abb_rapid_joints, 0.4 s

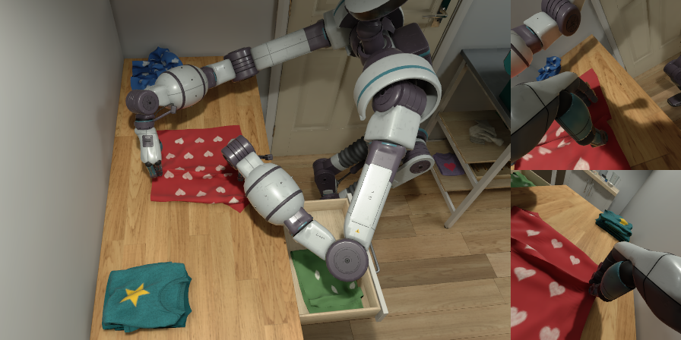R joints 89 6 -54 62 77 -77 -50, 817 161 853, 0 0 -100, -5 100 0, 0, tips 23 46 154, 30 62 155, 11 61 155. L joints 57 53 -39 124 81 -73 -34, 527 138 839, 0 -1 -100, -8 100 -1, 75, tips 21 -10 153, 30 -106 155, 5 -106 155. Torso joints 424. Base. Camera 595 1064 2019, -9 -61 -79, -100 7 5
T_ROB_R: MoveAbsJ [89.2,5.6,-53.5,62.3,76.6,-77.4,-50.5], vmax, fine, tool0;
T_ROB_R: g_MoveTo 0.0;
T_ROB_R: Set_thumb [22.8,45.9,153.9];
T_ROB_R: Set_index [30.1,62.5,154.9];
T_ROB_R: Set_middle [10.5,61.5,154.6];
T_ROB_L: MoveAbsJ [56.9,52.7,-38.8,124.5,80.9,-72.8,-33.7], vmax, fine, tool0;
T_ROB_L: g_MoveTo 74.9;
T_ROB_L: Set_thumb [21.2,-10.4,153.1];
T_ROB_L: Set_index [29.7,-105.6,155.0];
T_ROB_L: Set_middle [5.5,-105.7,154.8];
Set_torso [424.3];
Set_base [0.0,0.0,0.0];

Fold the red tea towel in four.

T_ROB_R: Set_thumb [25.4,83.2,137.2];
T_ROB_R: Set_index [28.2,37.6,143.2];
T_ROB_R: Set_middle [7.4,50.0,148.2];
T_ROB_L: MoveAbsJ [56.2,52.5,-39.1,124.0,80.3,-72.1,-34.4], vmax, fine, tool0;
T_ROB_L: g_MoveTo 74.5;
T_ROB_L: Set_thumb [21.3,-9.9,153.1];
T_ROB_L: Set_index [30.1,-106.0,154.9];
T_ROB_L: Set_middle [5.5,-105.8,154.8];
Set_base [-0.2,0.0,0.0];
